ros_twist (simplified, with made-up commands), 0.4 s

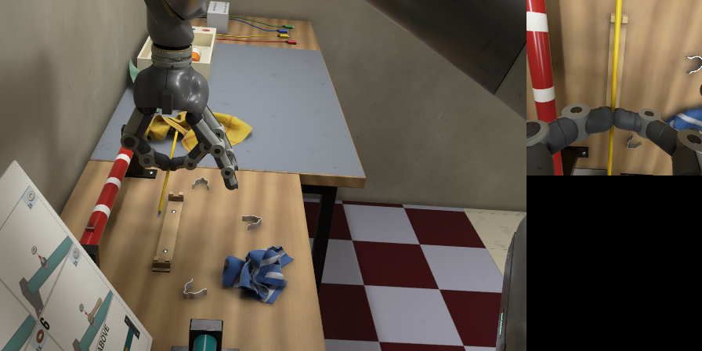R 673 -157 128, 0 0 -100, -90 -44 0, 0, tips 0 -13 157, 30 100 174, 0 8 160, -30 100 173. Base. Camera 235 560 586, 31 -82 -48, -91 -40 9

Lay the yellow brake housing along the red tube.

twist: {linear: {x: 0.158, y: 0.073, z: 0.023}, angular: {x: 0.00, y: 0.00, z: -0.04}}
gripper: {position: 0.000}
thumb: {thumb_x: 0.000, thumb_y: 0.000, thumb_z: 0.000}
index: {index_x: 0.000, index_y: 0.000, index_z: 0.000}
middle: {middle_x: 0.000, middle_y: 0.000, middle_z: 0.000}
ring: {ring_x: 0.000, ring_y: 0.000, ring_z: 0.000}
cmd_vel: {linear: {x: 0.000, y: 0.000}, angular: {z: 0.000}}
